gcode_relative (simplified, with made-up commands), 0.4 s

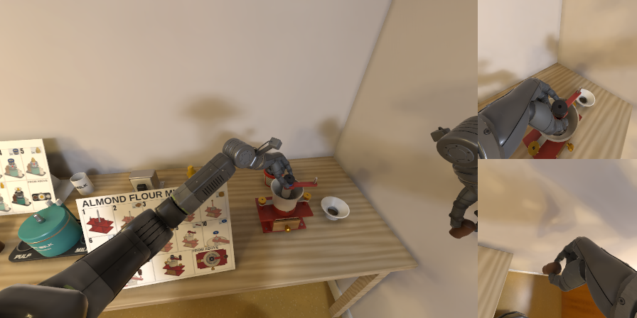R 443 -414 303, -15 0 -99, 0 -100 0, 13, tips 15 27 124, 15 65 125, 6 45 63, -10 43 56, -22 41 51. L 578 -28 225, -11 -63 -77, -99 16 1, 26, tips 15 -18 124, 15 -76 125, 6 -43 74, -10 -40 66, -21 -39 60. Base. Camera 81 18 693, 75 19 -63, 24 -97 0

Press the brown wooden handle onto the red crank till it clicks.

T1 G91 G1 X0.0 Y0.0 Z0.0 A0.0 B0.0 C0.0 S0.0
T2 G91 G1 X-13.0 Y16.5 Z2.0 A-0.2 B-0.5 C0.0 S27.2
